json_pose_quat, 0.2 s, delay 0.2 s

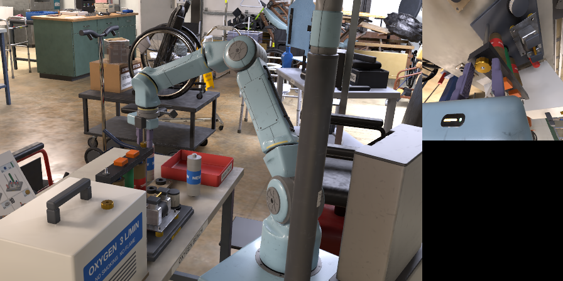R 608 -30 244, -1 1 -100, -100 0 1, 34. Base. Camera -419 925 735, 59 -74 -32, -77 -64 4
{"arm": {"position": [0.608, -0.030, 0.244], "rotation": [0.000, 0.706, -0.708, -0.004], "gripper": 0.034}, "base": [0.000, 0.000, 0.000]}

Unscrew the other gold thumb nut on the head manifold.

{"arm": {"position": [0.614, -0.016, 0.243], "rotation": [0.001, 0.348, -0.937, -0.001]}}
